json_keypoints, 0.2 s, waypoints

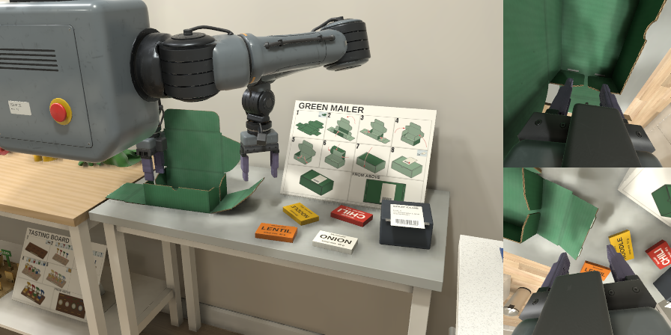R 428 -217 120, 1 1 -100, 59 -81 0, 72. L 426 131 80, 1 0 -100, -100 -5 -1, 53. Base. Camera -689 -658 616, 86 36 -37, 37 -93 -3
{"right": {"points": [427.3, -218.3, 239.9, 400.9, -179.9, 120.0, 455.7, -254.4, 119.8]}, "left": {"points": [425.1, 130.7, 200.0, 389.4, 128.9, 79.8, 462.0, 132.4, 80.2]}, "base": [0.0, 0.0, 0.000]}

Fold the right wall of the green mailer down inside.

{"right": {"points": [433.7, -238.5, 234.9, 413.1, -196.7, 115.1, 454.8, -279.2, 114.8]}, "left": {"points": [422.1, 131.2, 194.7, 386.2, 129.7, 74.6, 458.9, 133.1, 74.8]}, "base": [0.1, 0.1, 0.000]}
